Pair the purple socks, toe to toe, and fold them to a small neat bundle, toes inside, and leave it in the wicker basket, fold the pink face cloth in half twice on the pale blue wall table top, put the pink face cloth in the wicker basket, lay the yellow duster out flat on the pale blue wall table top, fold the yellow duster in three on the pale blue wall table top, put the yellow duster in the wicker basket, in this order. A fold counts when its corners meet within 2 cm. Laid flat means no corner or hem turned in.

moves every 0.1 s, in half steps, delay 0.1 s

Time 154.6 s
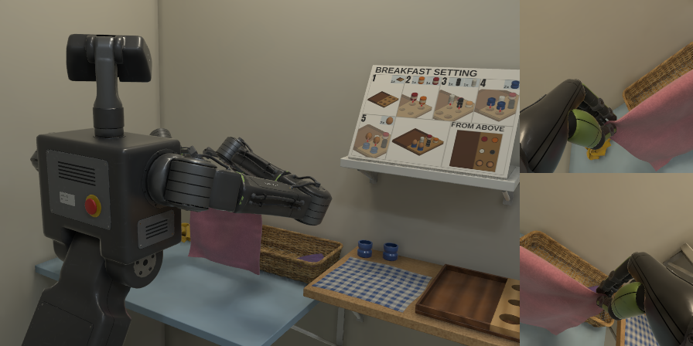C515 R501616623514597521553474581000t514536624i522551626m505551627r487547621l472549609e531596538 L452616654514597522448526419000t515465623i522450626m503452625r487453622l473451610e366616623

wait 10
R505508507e501500499 L505510507
R509520514503498500500e500504497 L509524514
R508528510 L508534510
R500532500 L503534500
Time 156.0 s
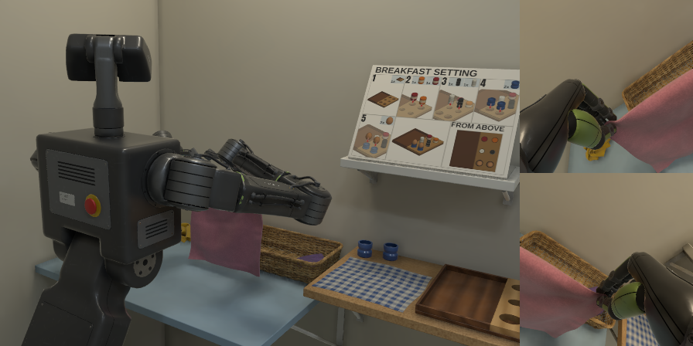C515 R502619625514596522553474581000t514536624i522551626m505551627r487547621l472549609e531596538 L453619656514597522447526419000t515465623i522450626m503452625r487453622l473451610e366617622

R491526483499500501500 L492528482
R481520467496500502500 L481522467499500501500
R477516460496500502500 L476520461496500504500
R477518460494500503500 L477518460494500503500
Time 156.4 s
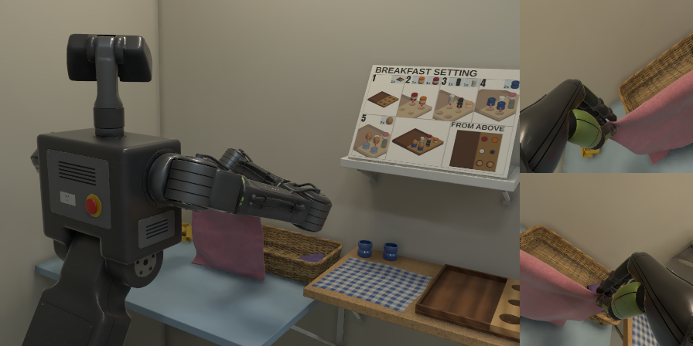C515 R499625621513597521553475581000t514536624i522551626m505551627r487547621l472549609e531600536 L451627652513597521447525419000t515465623i522450626m503452625r487453622l473451610e362621619

R478520461493500505500 L477518460493500505500
R478520461493500505500e502508491 L477518460493500505500
R475520459493500505500 L475518459492500506500
R475520459492500506500 L475520459492500506500
